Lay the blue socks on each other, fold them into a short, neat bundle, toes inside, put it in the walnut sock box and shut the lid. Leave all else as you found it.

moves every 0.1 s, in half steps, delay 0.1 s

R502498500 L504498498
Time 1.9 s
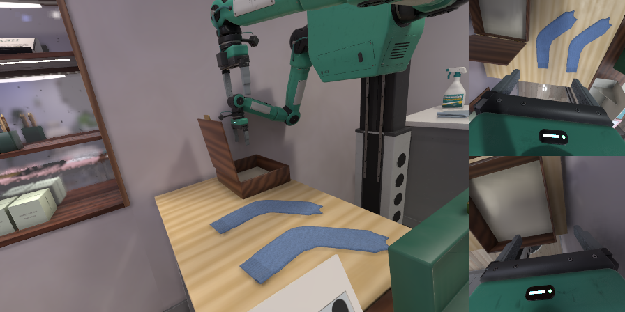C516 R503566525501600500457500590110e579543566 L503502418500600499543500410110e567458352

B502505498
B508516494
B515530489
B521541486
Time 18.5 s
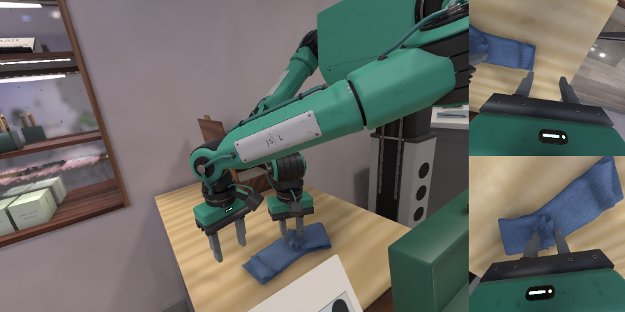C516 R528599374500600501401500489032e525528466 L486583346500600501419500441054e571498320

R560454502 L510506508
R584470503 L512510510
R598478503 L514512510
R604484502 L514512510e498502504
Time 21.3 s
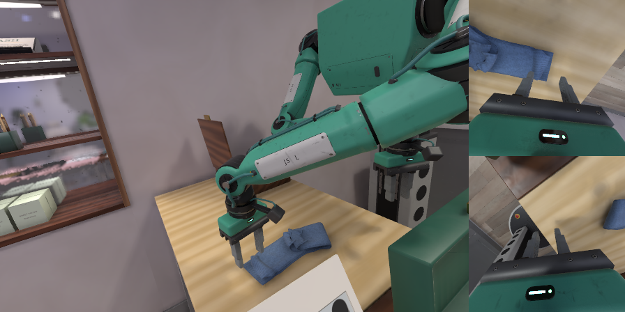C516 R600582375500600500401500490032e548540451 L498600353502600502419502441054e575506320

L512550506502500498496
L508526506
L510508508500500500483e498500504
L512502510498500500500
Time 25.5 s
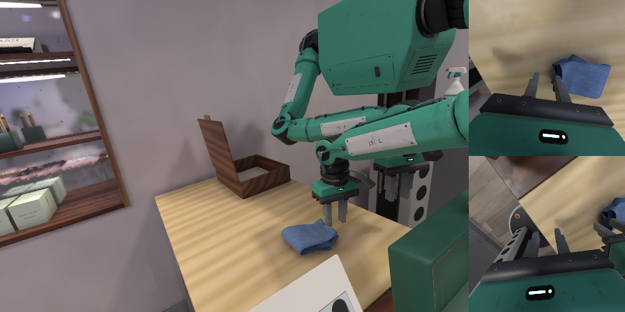C516 R600582375500600500401500490032e547540451 L559597378500600500402500481032e598506303

hold
L496482502500514500539
L492466500500528500540e484468495
L490458498500534500540
L492462500500532500540
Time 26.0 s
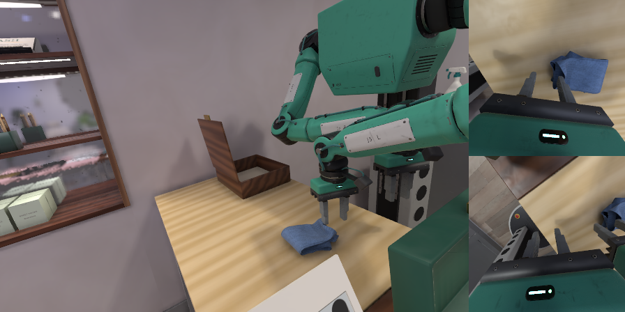C516 R600582375500600500401500490032e548540451 L557593378500600500400500493066e596501302

L496476502500520500536
L500488502
hold
hold
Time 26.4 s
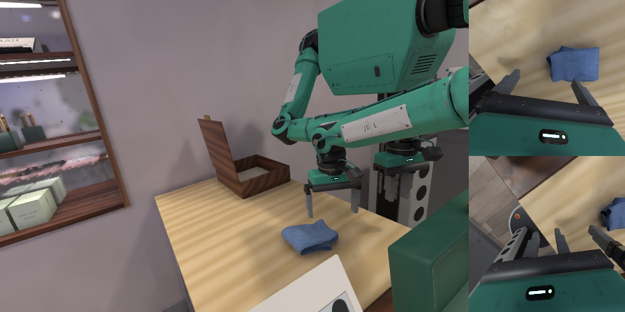C516 R600582375500600500401500490032e548540451 L557589378500600500400500505110e595499302

hold
B497501495
B492504483
B485507469
B478510456
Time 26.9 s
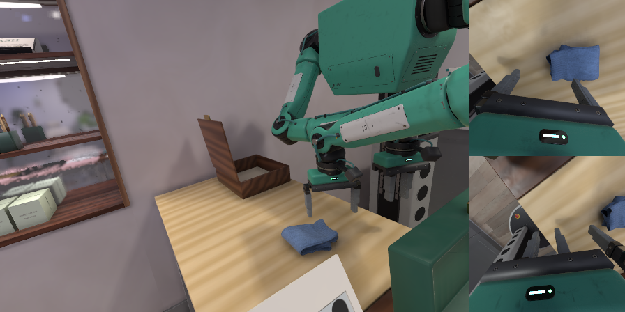C516 R599582376500600500400500493032e551540455 L556589380500600501400500508110e592499303

B472512444
B467515434
B464517428
B463518424
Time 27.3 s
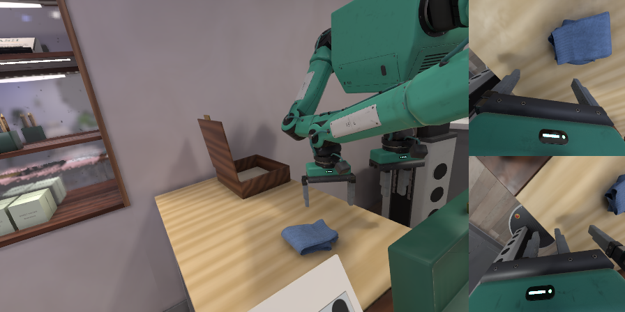C516 R601582382500600500400500509032e568540469 L560589393500600500403500525110e581499312

B462518422
B463518423
B465517428
B468515436
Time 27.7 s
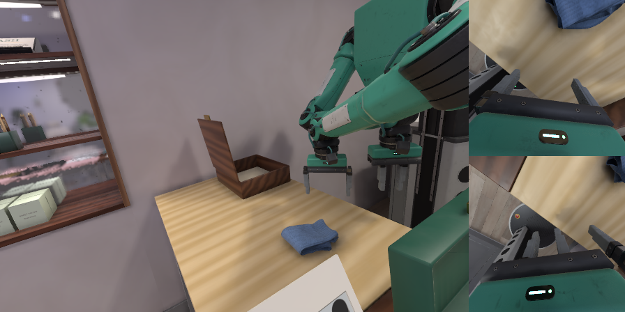C516 R605582389500600500405500531032e591540481 L567589409500600500411500546110e569499326

B473512445
B479509457
B486506471
B492503485
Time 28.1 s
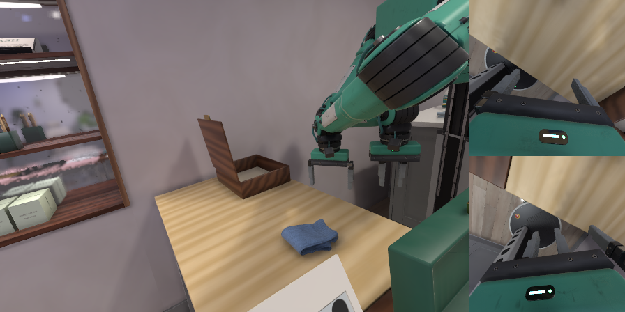C516 R608582394500600500411500545032e606540486 L573589419500600500419500558110e564499335

hold
hold
hold
hold
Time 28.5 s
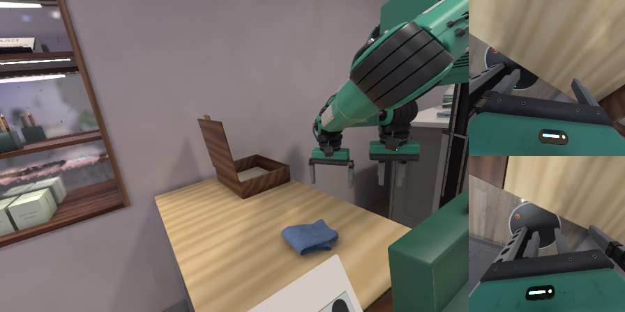C516 R608582394500600500411500546032e607540486 L574589420500600500420500559110e564499336

L480496472500514500500
L455496441500530500500
L442496426501538502500
L444498425500538500500
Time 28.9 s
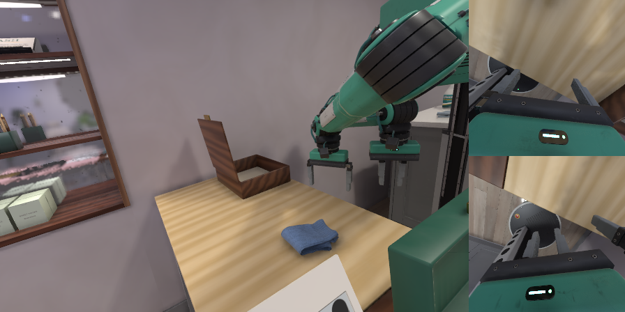C516 R608582394500600500411500546032e607540486 L568589412500600500428500570110e566493327

L445498426500536500500
L444496429500536500500e519460457
L446496428500538503500
L444496429500538503500
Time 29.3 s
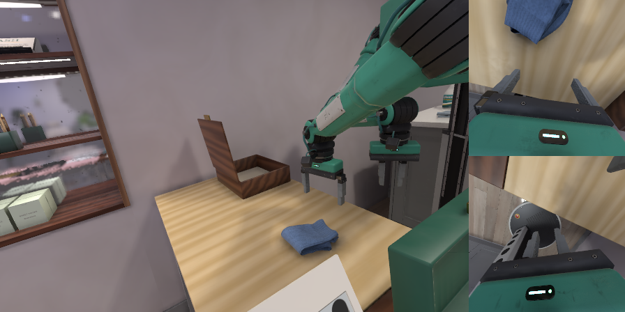C516 R608582394500600500411500546032e607540486 L554588395500600500453500588110e570485318

L446498428500536500500
L443496428500536500500
L443496428498538501500
L449496433498536501500
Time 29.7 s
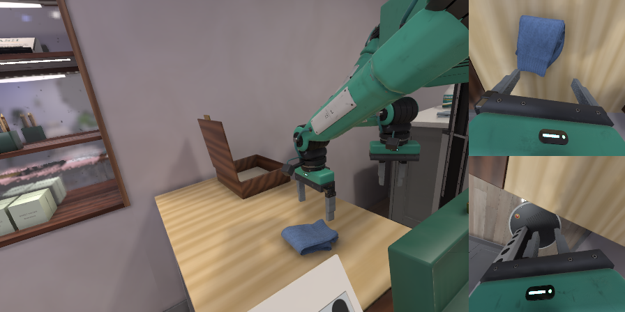C516 R608582394500600500411500546032e607540486 L544588381500600500475500597110e575481311

L470496458500522500500
L490496485
hold
hold
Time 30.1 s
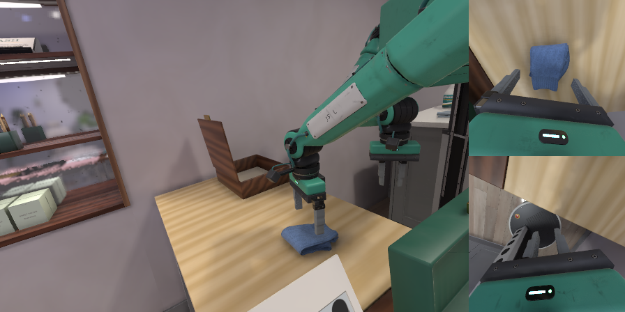C516 R608582394500600500411500546032e607540487 L538588374500600500488500599110e577479309

hold
hold
L502498503
hold
hold
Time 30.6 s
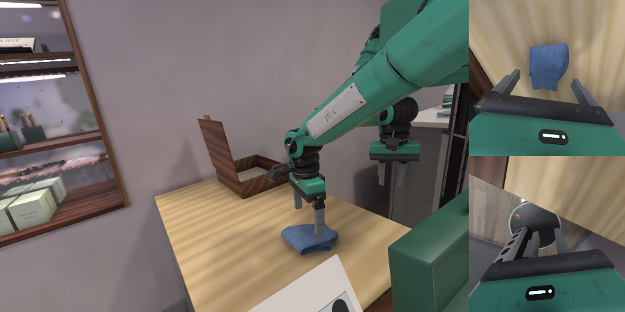C516 R608582394500600500411500546032e607540486 L538588374500600500487500599110e577480309

hold
L505524504e489508513
L508552504e485522520
L508562504e483532527
L506558505
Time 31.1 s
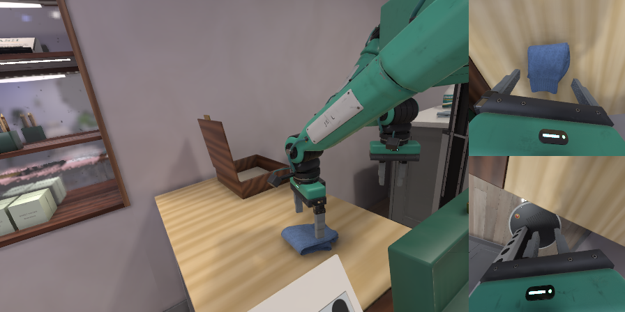C516 R608582394500600500411500546032e607540486 L539597375500600500488500599110e574483312

L505550504
L504542502501500502497
L503526500
L501512502498500501481
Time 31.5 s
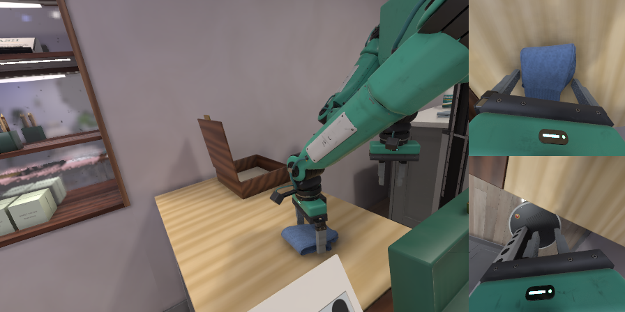C516 R608582394500600500411500546032e607540486 L539605375500600501487499599107e573488315

L504504502
L506500501500500500490
L504500499500500500490
L504500499500500500490
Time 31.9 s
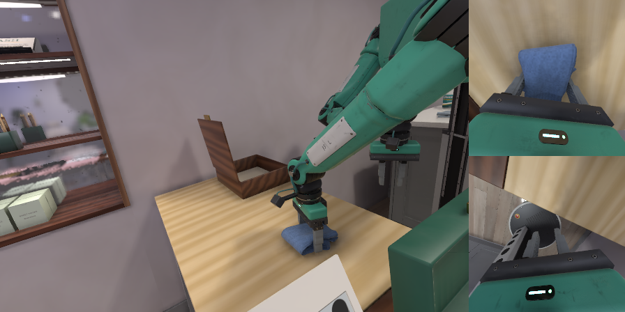C516 R608582394500600500411500546032e607540486 L539606375500600501488499599078e573489315

L506498501497500500490
R501498502 L507498500497500500490
L506498501500500500490
L506498501500500500490
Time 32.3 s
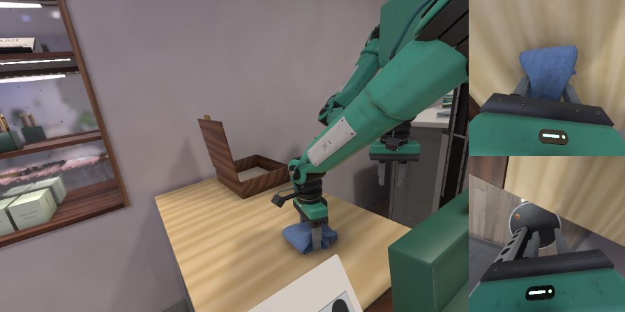C516 R608582394500600500411500546032e607540486 L540606375500600500488500599058e573488315

L506498501500500500490
L504498502500500500490
L503498500500500500490
L501498502500500500490
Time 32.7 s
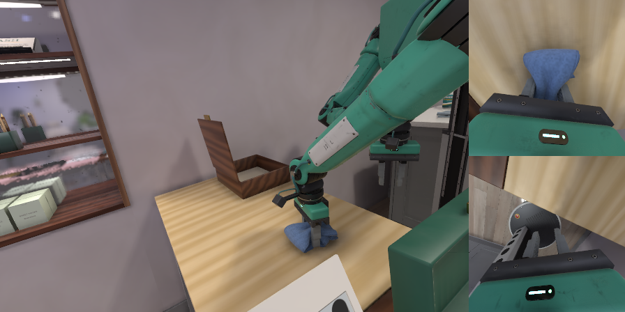C516 R608582394500600500411500546032e607540486 L540606375500600501488499599038e573488315

L501496502
L500468507
L496432515
L494408519e499454488
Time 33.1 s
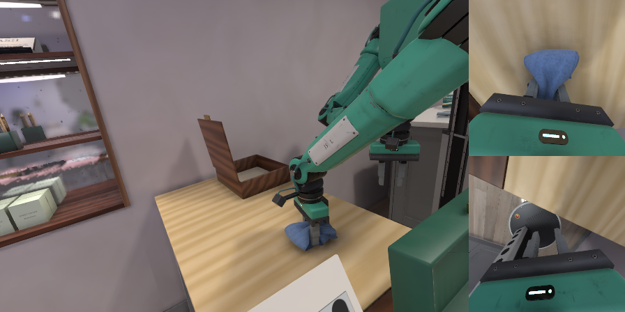C516 R608582394500600500411500546032e607540486 L540602376500600501488499599029e574486313

L495402521
L495402521
L494406519
L497436512
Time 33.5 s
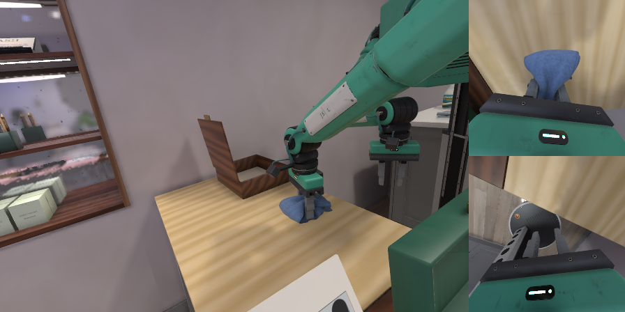C516 R608582394500600500411500546032e607540486 L539582380499600501487499599029e575476310

L500472507
L502496503499500498500
hold
hold
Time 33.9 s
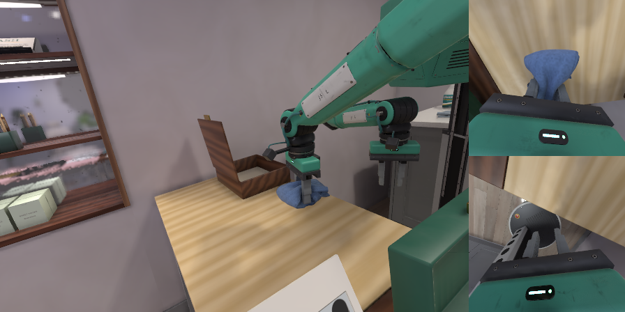C516 R608582394500600500411500546032e607540486 L538577381500600500487500599029e575475310

L497494547498496501500
L489492591498490501500
L485490619500486500500e435512588
L483490618500486500500e441508589
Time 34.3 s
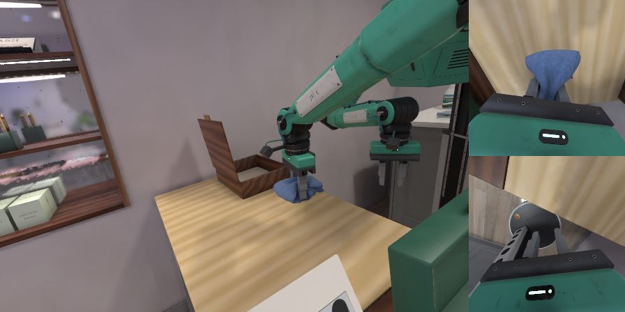C516 R608582394500600500411500546032e607540487 L536576393500600500483500599029e566477321

L482488616500488500500e446508593
L485490614500488500500e453512593
L484490612501486502500e458514596
L484490612501486502500e464514597
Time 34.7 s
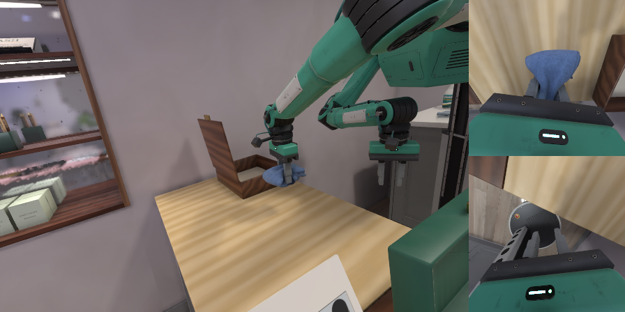C516 R608582394500600500411500546032e607540486 L531574419500600500472500596029e556479340

L481490614500488500500e469514601
L481494614500490500500e474516607
L481494614501490502500
L480496613501490502500
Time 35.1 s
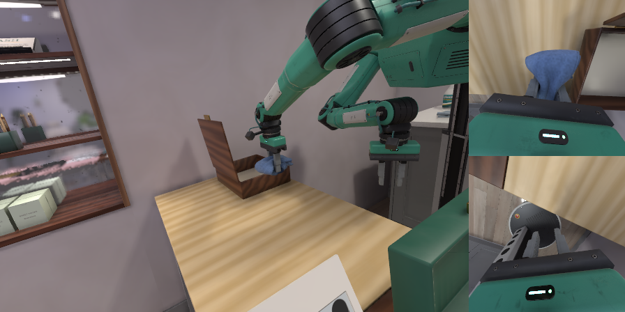C516 R608582394500600500411500546032e607540486 L527573443500600500465500594029e551481362

L480496613500490500500
L477498612500490500500
L477498612501490502500e505514620
L477498612500492503500
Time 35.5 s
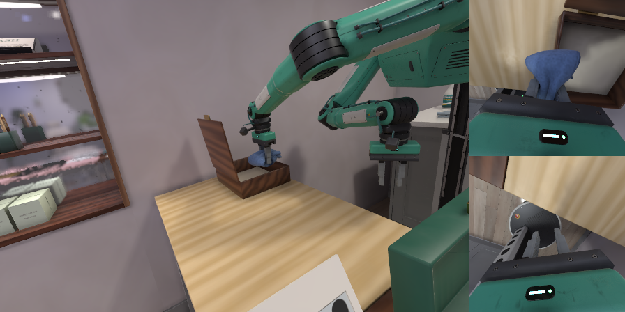C516 R608582394500600500411500546032e607540486 L521573466501600500458500591029e550485385

L478496614500492503500
L481498604501492502500
L488498565501494502500
L496498522
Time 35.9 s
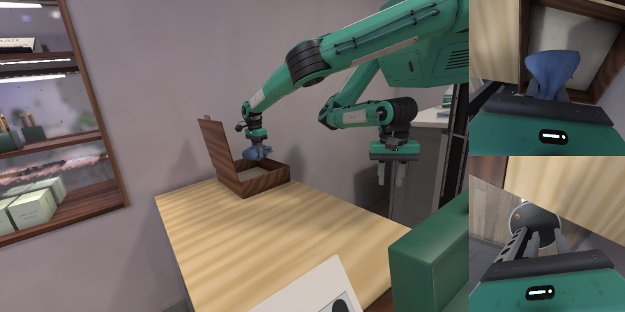C516 R608582394500600500411500546032e607540486 L517573486501600500453500588029e555489407

hold
hold
L502498499
hold
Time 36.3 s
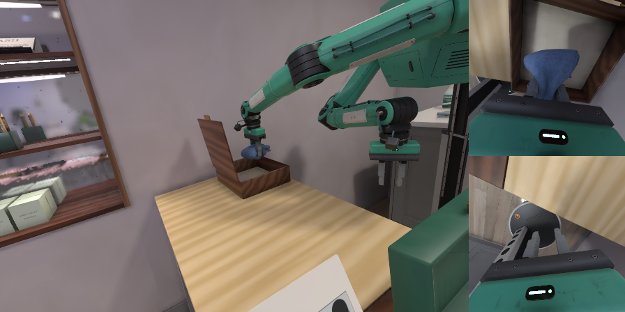C516 R608582394500600500411500546032e607540486 L517573486500600500453500588029e555489407

L502506503
L501534502
L501564502
L502580503e530548538
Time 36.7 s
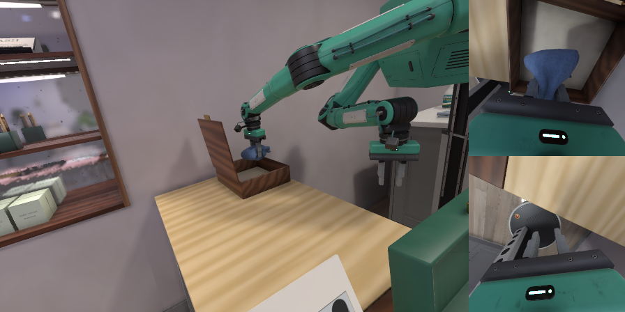C516 R608582394500600500411500546032e607540486 L517578487500600500453500588029e557494410

L501580504e533548543
L503574505e536548543
L504568502e540548543
L503556500e539540541
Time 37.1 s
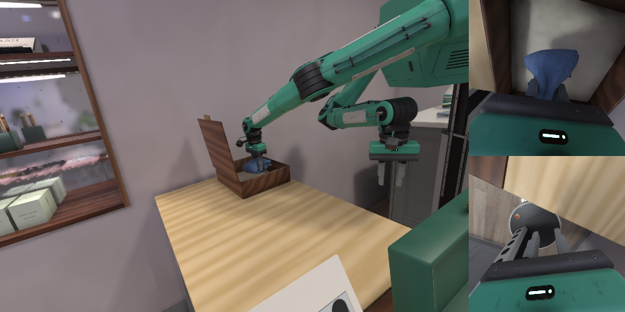C516 R608582394500600500411500546032e607540486 L517596488500600500453500588029e564503418

L502544499
L503526500
L503510500501500502523
hold
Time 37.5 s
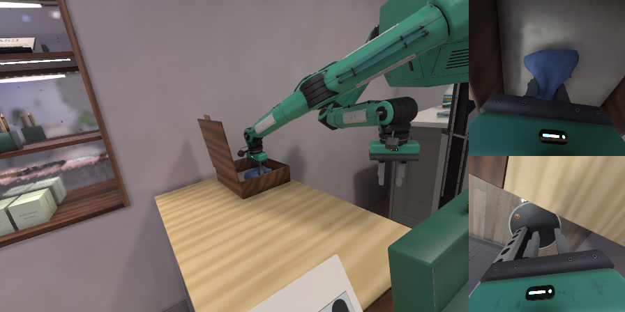C516 R608582394500600500411500546032e607539486 L517603488500600500453500588032e569508422

L502498496500500500540
L503494498500500500522
L504494499500500500524
L502494499
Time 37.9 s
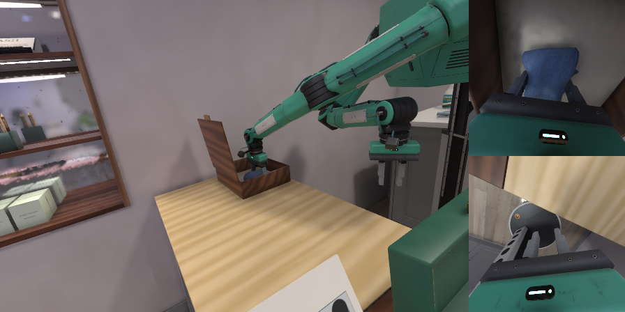C516 R608582394500600500411500546032e607539486 L516603488500600500453500588095e569507422

L503488498
L504458499
L502430499
L502416499
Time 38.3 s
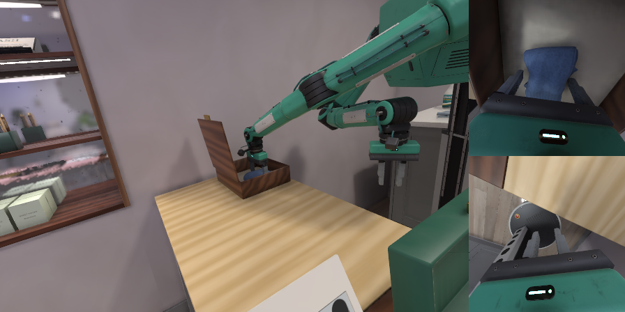C516 R608582394500600500411500546032e607539486 L516596488500600500453500588096e564503417

L503416498e466448470
L503416500
L503424500
L503454500
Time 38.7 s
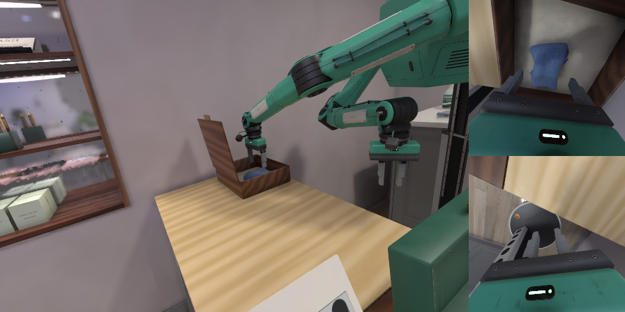C516 R608582394500600500411500546032e607540486 L517581488499600500453499588096e557492410

L503482500
hold
hold
hold
hold
